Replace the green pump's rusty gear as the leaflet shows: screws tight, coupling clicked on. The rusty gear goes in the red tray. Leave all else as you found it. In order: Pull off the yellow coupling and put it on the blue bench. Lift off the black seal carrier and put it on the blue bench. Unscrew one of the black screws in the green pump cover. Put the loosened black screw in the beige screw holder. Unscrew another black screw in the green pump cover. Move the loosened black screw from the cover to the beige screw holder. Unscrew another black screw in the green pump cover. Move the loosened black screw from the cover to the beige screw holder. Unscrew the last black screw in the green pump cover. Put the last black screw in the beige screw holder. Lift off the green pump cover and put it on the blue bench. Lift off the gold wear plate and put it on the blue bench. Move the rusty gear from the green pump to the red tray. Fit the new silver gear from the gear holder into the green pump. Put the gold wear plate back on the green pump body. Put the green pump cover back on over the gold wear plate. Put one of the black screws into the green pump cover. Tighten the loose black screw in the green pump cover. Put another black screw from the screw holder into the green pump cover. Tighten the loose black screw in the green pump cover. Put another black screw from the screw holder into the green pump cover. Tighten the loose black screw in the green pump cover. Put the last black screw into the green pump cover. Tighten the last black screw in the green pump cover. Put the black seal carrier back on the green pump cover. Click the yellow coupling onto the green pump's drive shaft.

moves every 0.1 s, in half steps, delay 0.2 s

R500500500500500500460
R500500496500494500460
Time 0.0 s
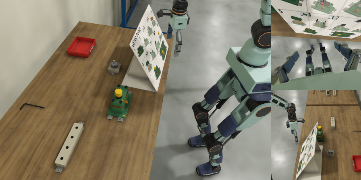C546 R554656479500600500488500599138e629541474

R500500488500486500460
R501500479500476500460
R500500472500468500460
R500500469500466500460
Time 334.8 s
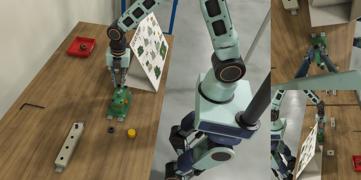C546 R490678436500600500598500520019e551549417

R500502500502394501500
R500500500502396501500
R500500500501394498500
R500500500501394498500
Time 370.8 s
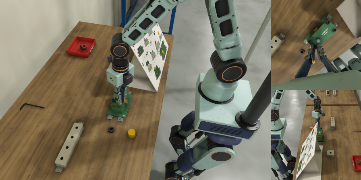C546 R493679410500600500586500550011e555546409

R503502499498604499500
R501502498500586500500
R501502498500560500500
R500502500500548500500
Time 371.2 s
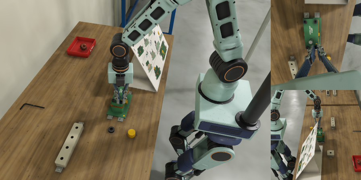C546 R493679410500600500599500488011e555546405

R500502500500546500500
R500502500500546500500e498500499
R500502500500546500500
R500502500500546500500
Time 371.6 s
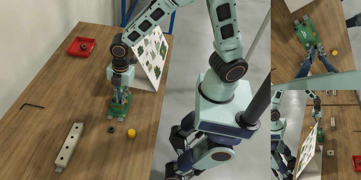C546 R493679410500600500586500450011e555547404

R500502500500546500500
R500502500500532500500
hold
hold
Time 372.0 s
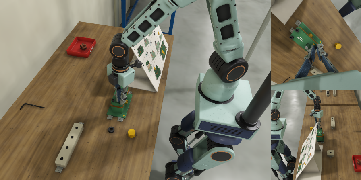C546 R493679410500600500570500428011e555547402

R500502500500500500510
R500502500500500500508
hold
hold
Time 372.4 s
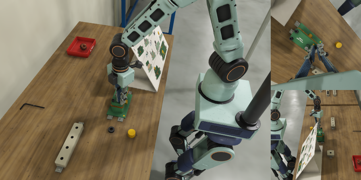C546 R493679410500600500570500428017e555547402

R500500500500498500500
R500498500500464500500
R500498500500422500500
R500500500500402500500
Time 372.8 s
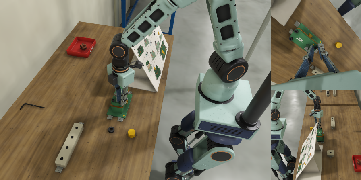C546 R493679410500600500577500436019e555547403

R500500500500398500500
R500500500500396500500
R500500500500396500500
R498500499500396500500
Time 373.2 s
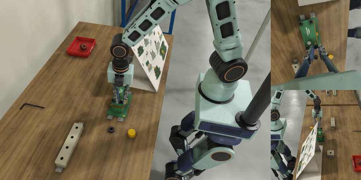C546 R493679410500600500598500518019e555546407

R498498499500396500500
R500498500500398500500
R500500500500398500500
R500500500500398500500
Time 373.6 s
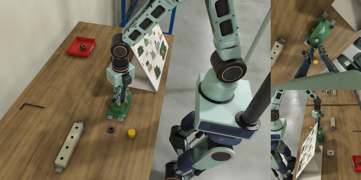C546 R493678410500600500557500582019e555546412

R500500500500396500500
R500500500500396500500
R500500500500396500500
R500500500502398501500
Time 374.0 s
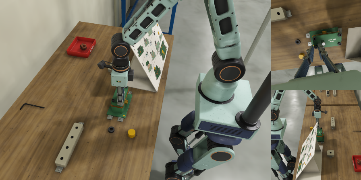C546 R493679410500600500491500600019e555546416

R500502500502398501500
R500502500500398500500
R500500500500398500500
R500498500500396500500
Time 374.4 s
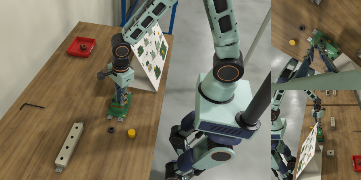C546 R493679410500600500423500564019e555547420

R500500500502396501500
R500500500502398501500
R501500498500398500500
R500500500500398500500
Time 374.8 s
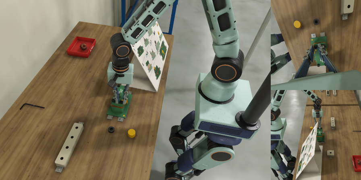C546 R493679410500600500402500480019e555548425

R499500502500398500500
R500500500500398500500
R500500500502398501500
R500500500502430501500
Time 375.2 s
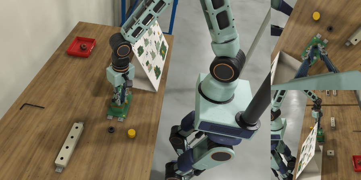C546 R493679410500600500436500423019e554549432

R501500498500474500500
hold
hold
R500500500500500500481
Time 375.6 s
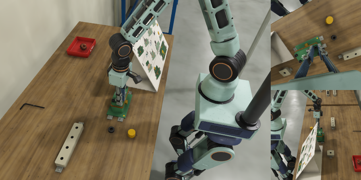C546 R493679410500600500463500407019e554550434

hold
hold
R498500499
hold
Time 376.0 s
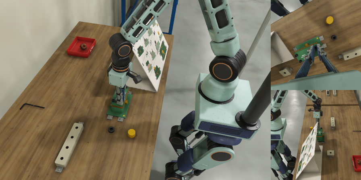C546 R493679410500600500463500407012e554550434

hold
R498500499500502500500
R498500499500516500500
R498500499500536500500
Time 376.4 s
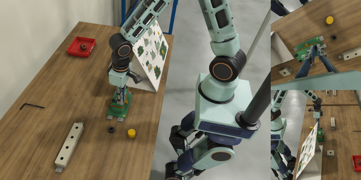C546 R493679410500600500462500408011e554550434

R500500500500498500500
hold
hold
hold
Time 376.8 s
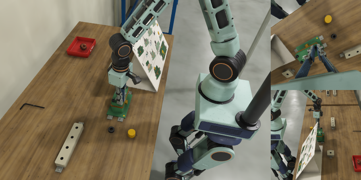C546 R493679410500600500460500408011e554550434

hold
R500500500500508500500
R500500500500514500500
R500500500500512500500
hold
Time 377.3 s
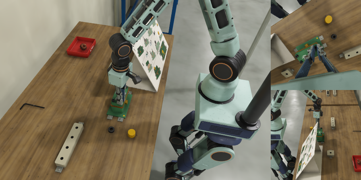C546 R493679410500600500456500410011e554550434

hold
R500500500500504500510
hold
hold
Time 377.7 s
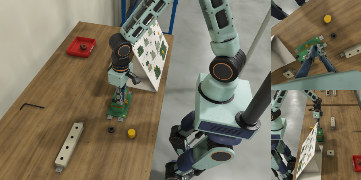C546 R493679410500600500454500411012e554550433

hold
R500484500
R500456500
R499446495500508500500
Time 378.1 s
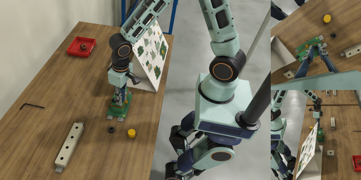C546 R493676410500600500453500412021e555549433

R493460484500522500500
R488478474500532500500
R486490468500534500500
R486496466500536500500
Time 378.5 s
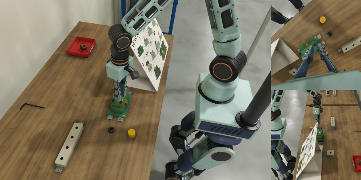C546 R491668406500600500438500421021e559546429

R485500463498536499500
R485500463498534499500
R485500463500534500500
R486504466500534500500
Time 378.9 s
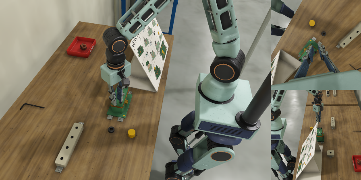C546 R488668398500600500420500441021e555547426

R486508466499536502500
R486516468499536502500
R490522470500536500500
R491528476500534500500
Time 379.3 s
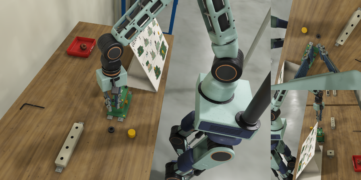C546 R485670392500600500408500462021e551549422

R492534481499534502500
R494536487499534502500
R496536491500534500500
R497536493500534500500
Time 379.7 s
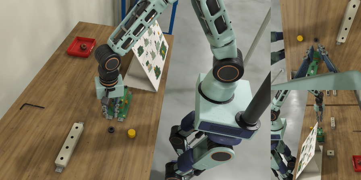C546 R484677388500600500401500488021e545552418

R498536496500536500500
R499534497499532502500
R499530497499526502500
R501522498500518500500
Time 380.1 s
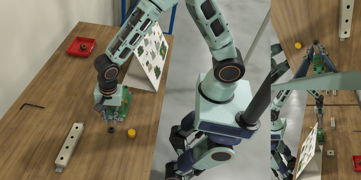C546 R483685387500600500401500514021e541555415

R500510500500508500500
hold
hold
hold
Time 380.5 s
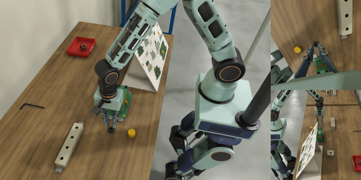C546 R483688386500600500402500522021e539556414

R500500500500500500521
hold
hold
hold
hold
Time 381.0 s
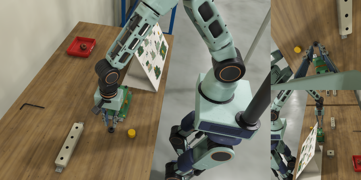C546 R483688386500600500402500522040e539556414

hold
R502512501
R502536501
R502548501
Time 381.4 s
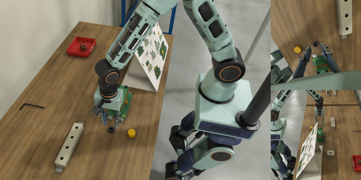C546 R483688386499600500402499522042e539556414

R503542499498500499500
R503528499
hold
R500502500
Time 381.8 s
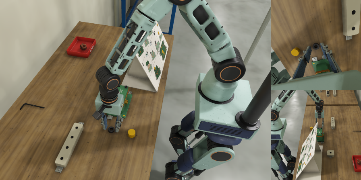C546 R484698387500600500402500522042e534561414

hold
hold
R500500500500500500460
R500500500500500500460
R500500500500500500460
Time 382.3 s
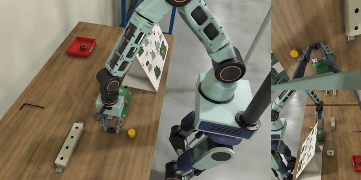C546 R484698387500600500402500522042e534561414

hold
hold
hold
hold
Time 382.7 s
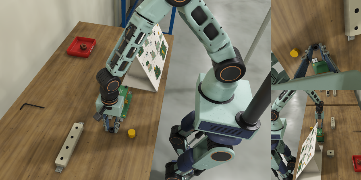C546 R484698387500600500402500522027e534561414

hold
R500494500
R500484500
R499462502
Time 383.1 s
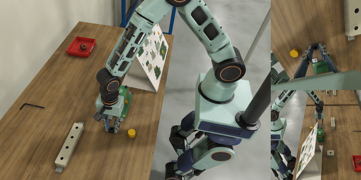C546 R484697387500600500402500522027e534560414

R500434504
R501412510
R504408516
R507414527501500498500
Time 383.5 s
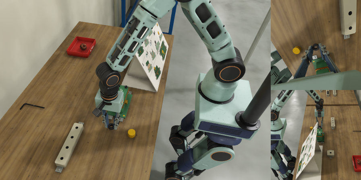C546 R484684388499600500402500522027e542554416

R510422546
R514442567
R518470583
R517490587
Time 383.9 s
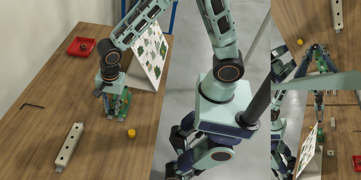C546 R486667397500600500402500522027e555547419

R518500586
R516508570
R511516548
R504516528
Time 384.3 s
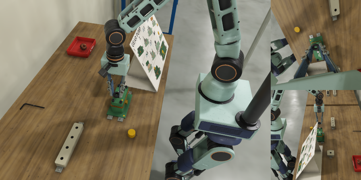C546 R490667415500600499402500522027e561545423

R501508510
hold
R500500500502500501500
hold
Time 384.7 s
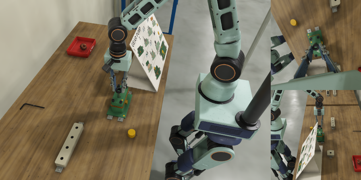C546 R491669419500600500402500522027e560545425

hold
R500506500
R500512500
R499514502
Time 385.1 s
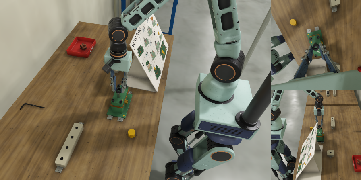C546 R491669419500600500402500522027e560545424

R499514502
R500520500
R502530501
R500532500
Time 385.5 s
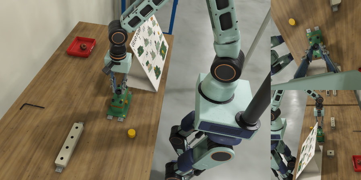C546 R491673419500600500402500522027e558546425

R500526500
R500514500
hold
hold
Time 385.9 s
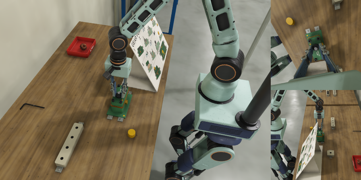C546 R491678419500600500402500522027e554548426

R500502500500500500519
hold
hold
hold
